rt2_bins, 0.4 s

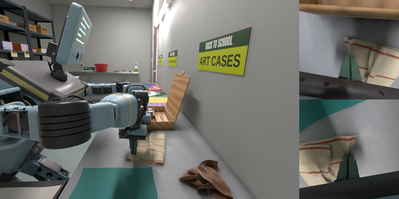R 501 -133 14, 2 7 -100, -98 18 -1, 2. L 527 10 14, -1 -6 -100, 98 -17 0, 2. Base. Camera 524 -751 398, 7 97 -23, 100 -6 2

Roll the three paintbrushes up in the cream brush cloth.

0 111 126 132 128 128 138 253 105 127 132 128 128 137 254 128 128 128
